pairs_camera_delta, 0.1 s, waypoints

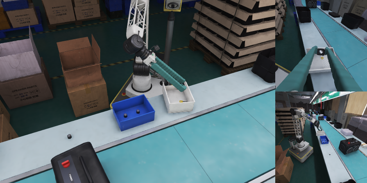R 282 -48 1284, 75 53 40, -8 66 -74, 48. Camera 972, -1 -74 -67

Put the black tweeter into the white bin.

position x=+0 y=+7 z=+7 rotation rx=+0.0 ry=+0.0 rz=+0.1 grip=-13
